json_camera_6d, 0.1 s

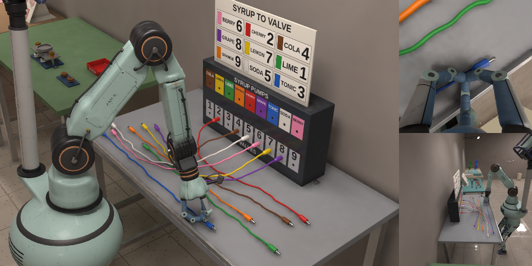R 8 277 1643, 25 94 25, -36 32 -88, 0, tips 0 -7 132, 6 4 133, -6 3 134. Base. Camera 1101, 0 -85 -52
{"arm": {"position": [0.008, 0.277, 1.643], "rotation": [0.901, -0.127, -0.414, -0.357, 0.324, -0.876], "gripper": 0.000, "thumb": [0.000, -0.007, 0.132], "index": [0.006, 0.004, 0.133], "middle": [-0.006, 0.003, 0.134]}, "base": [0.000, 0.000, 0.000]}

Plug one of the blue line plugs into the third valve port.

{"arm": {"position": [0.026, 0.284, 1.634], "rotation": [0.910, -0.154, -0.384, -0.318, 0.334, -0.887], "gripper": 0.000, "thumb": [0.000, -0.004, 0.131], "index": [0.001, 0.001, 0.130], "middle": [0.000, 0.001, 0.130]}, "base": [0.000, 0.000, 0.000]}
